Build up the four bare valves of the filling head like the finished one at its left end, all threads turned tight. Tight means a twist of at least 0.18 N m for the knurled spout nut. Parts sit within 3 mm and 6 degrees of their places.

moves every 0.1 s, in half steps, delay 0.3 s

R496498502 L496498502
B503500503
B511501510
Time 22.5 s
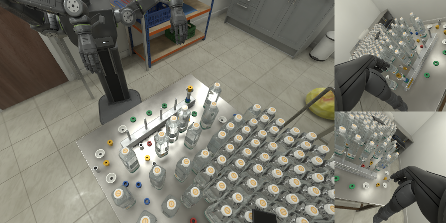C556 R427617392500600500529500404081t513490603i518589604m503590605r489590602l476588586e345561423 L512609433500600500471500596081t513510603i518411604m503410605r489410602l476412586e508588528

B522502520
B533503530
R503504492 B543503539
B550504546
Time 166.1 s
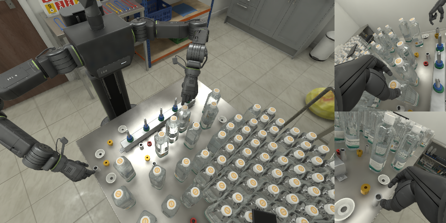C556 R419684300520594528581500442019t513518604i513561605m505537563r492533556l482533550e334621342 L520643365486599501504500600021t513484605i513437606m505464562r492466555l482467550e542615460

R505516508
R507534511500498498500
R507548513
R507552515
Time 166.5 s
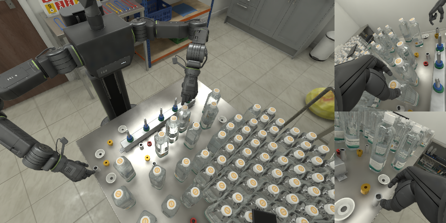C556 R419685300520594528581500442019t513518604i513561605m505537563r492533556l482533550e334621342 L520643365486599501504500600021t513484605i513437606m505464562r492466555l482467550e542615460

R507546513
R505536512t500502500i500499500
R503524508t500504500i500496500
R502514506t500504500
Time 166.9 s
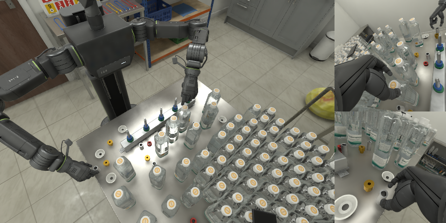C556 R421692302520594528582500442019t513518604i513561605m505537563r492533556l482533550e335622341 L520643365486599501504500600021t513484605i513437606m505464562r492466555l482467550e542615460

Rt500504500i500496500
Rt500504500i500496500
Ri500496500
Rt500503500i500496500
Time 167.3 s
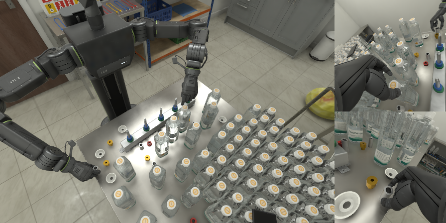C556 R421696303520594528582500442014t513521604i513558605m505537563r492533556l482533550e337622340 L520643365486599501504500600021t513484605i513437606m505464562r492466555l482467550e542615460

Rt500501500i500496500
Rt500503499i500496499m500500499
R502486506t500509497i501491497m500500497r500500498l500500498
R509462513t501515495i502487495
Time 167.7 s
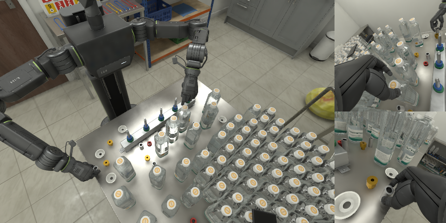C556 R421697303520594528582500442009t513524604i513555605m505537563r492533556l482533550e337622339 L520643365486599501504500600021t513484605i513437606m505464562r492466555l482467550e542615460

R524432526m500500497r500500497
R544408546i502487496m500500497l501500498
R561394561r500500498
R570392572m500500497r500500498l501500498
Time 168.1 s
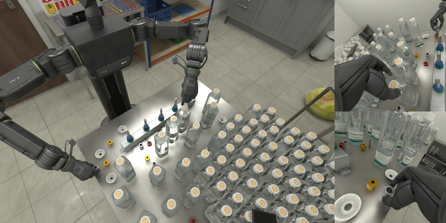C556 R422694304520594528582500442007t513525604i513553605m505537560r492533554l482533548e337622340 L520643365486599501504500600021t513484605i513437606m505464562r492466555l482467550e542615460

R577394578
R577396580m500500497r500500498l500500498
R579398582
R579398584m500500498r500500498l500500498
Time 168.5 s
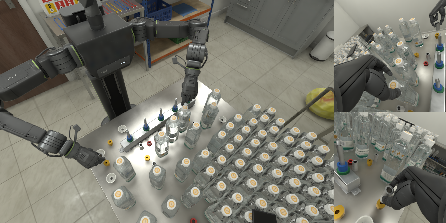C556 R430680312520594528582500442007t513525604i513553605m506537557r492533552l483533547e335620341 L520643366486599501504500600021t513484605i513437606m505464562r492466555l482467550e542615460

R581404584
R581414586i502486495m500501498r500501498l500501499
R575440576
R555484560
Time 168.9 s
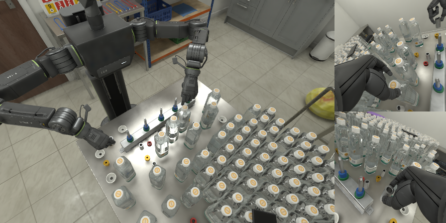C556 R445661326520594527581500442007t513525604i513553605m506537554r492533549l483533544e341615337 L520643365486599501504500600021t513484605i513437606m505464562r492466555l482467550e542615460

R533514537
Rr499501499l500501499
R505512508
hold
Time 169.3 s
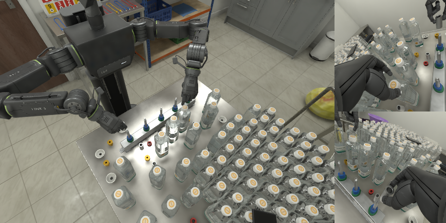C556 R456653337520594528581500442008t513525604i513553605m506538553r492534548l482534544e352608332 L520643366486599501504500600021t513484605i513437606m505464562r492466555l482467550e542615460

hold
hold
R498510500
R496520500
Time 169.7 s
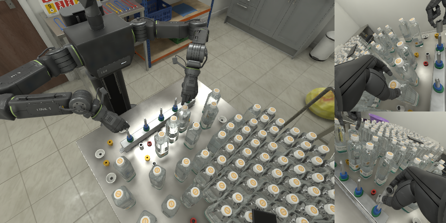C556 R457655338520594528582500442008t513525604i513553605m506538553r491535547l482535543e354608331 L520643366486599501504500600021t513484605i513437606m505464562r492466555l482467550e542615460

R496530500
R496534502
R498536502
R498540502
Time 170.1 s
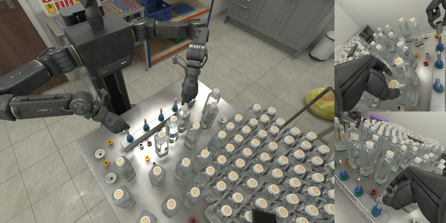C556 R457657338520594528582500442008t513525604i513553605m506538553r491535547l482535543e354609331 L520643366486599501504500600021t513484605i513437606m505464562r492466555l482467550e542615460

R498546502
R498554502e514514495
R498560502
R498560502
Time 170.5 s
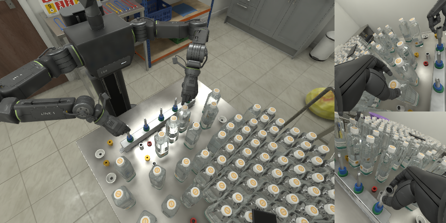C556 R457663338520594528582500442008t513525604i513553605m506538553r491535547l482535543e355611330 L520643366486599501504500600021t513484605i513437606m505464562r492466555l482467550e542615460

R498550502
R498536502
hold
hold
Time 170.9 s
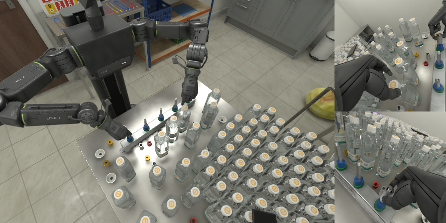C556 R457673338520594528582500442008t513525604i513553605m506538553r491535547l482535543e356614329 L520643366486599501504500600021t513484605i513437606m505464562r492466555l482467550e542615460

hold
hold
hold
R500502502t501507498i501493498r500501500
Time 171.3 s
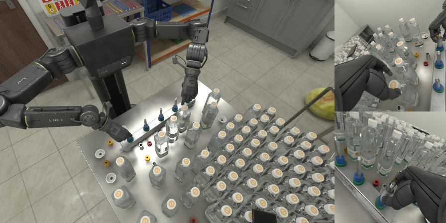C556 R457676338520594528582499442008t513525604i513553605m506538553r491535547l482535543e357616329 L520643366486599501504500600021t513484605i513437606m505464562r492466555l482467550e542615460

R500504502t499500500i500500501r500500499
Rt500499500i500501500r500499500
R498498500t500499500i500502500r500499500
R494474495500494500500t500498500i500502499
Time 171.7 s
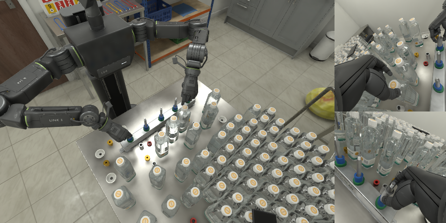C556 R457676338520594528582499442008t513525604i513553605m506538553r491535547l482535543e357616329 L520643366486599501504500600021t513484605i513437606m505464562r492466555l482467550e542615460

R489446485498486502500t500497500i500503500r500501500
R490426477492470503500t500496500i500503500
R496422470490454503500t500498500i500503500m500499504r500500503l500500502
R516452471488442501500t500497500i500504500m500498506l500499503
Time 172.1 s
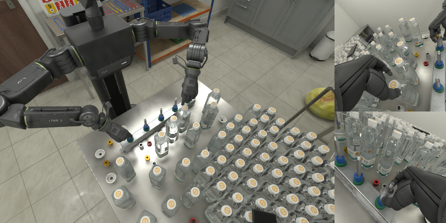C556 R457675338520594528582500443012t513523604i513556605m506538552r492534547l482535543e356616329 L520643365486599501504500600021t513484605i513437606m505464562r492466555l482467550e542615460

R536490473488436501500m500498506r500499506l500498505
R549528482486434501500m500500505l500499503e576502474
R553552490486434503500m500501504r500500502l500500503e590518470
R552566496486436501500r500500502e592528474
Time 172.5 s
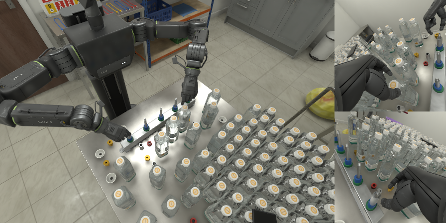C556 R457665333511596527594499465016t512519604i513560605m506536557r492534550l482534545e355611330 L520643366486599501504500600021t513484605i513437606m505464562r492466555l482467550e542615460

R550576500488442501500
R546574502490458501500r500500502l501500501
R542566500494474500500
R528544502r500500501
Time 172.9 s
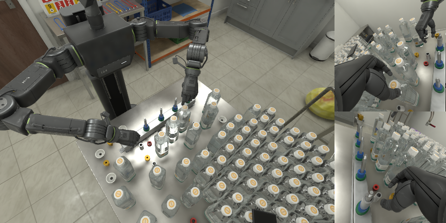C556 R464672331501597523600500497018t512518604i513561605m506537561r492534553l482533548e368613326 L520643365486599501504500600021t513484605i513437606m505464562r492466555l482467550e542615460

Rl500499501
R502506502498500498500
hold
hold
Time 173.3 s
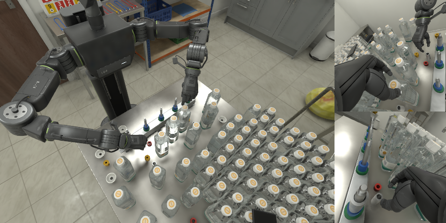C556 R471683330496598520599501517018t512518604i513561605m506537562r492534555l482533549e379619324 L520643365486599501504500600021t513484605i513437606m505464562r492466555l482467550e542615460

hold
R498520504
R499540506
R497554508
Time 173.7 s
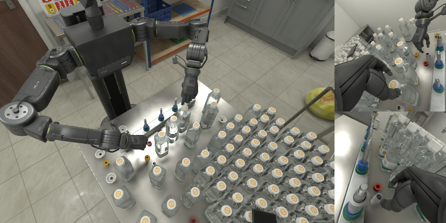C556 R471684330497598519599500517018t512518604i513561605m506537562r492534555l482532550e379620324 L520643366486599501504500600021t513484605i513437606m505464562r492466555l482467550e542615460

R497554508
R497548508e512520501
R499538506t500502500i500498500e512512501 Le500502500
R498524504t500504500i500496500e512504499
